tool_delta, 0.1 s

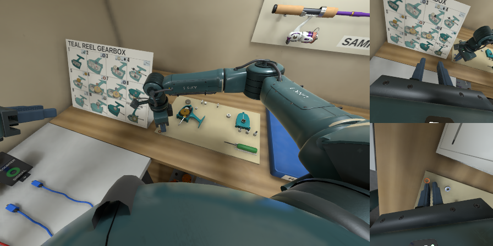R -91 455 374, 0 100 1, -22 -1 98, 7. L -340 233 243, 22 57 79, 96 0 -27, 30. Base. Head -20 49. Camera 475, 0 75 66, 100 0 0

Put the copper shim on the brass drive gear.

R502503502500500483501 L500500500 B500500500
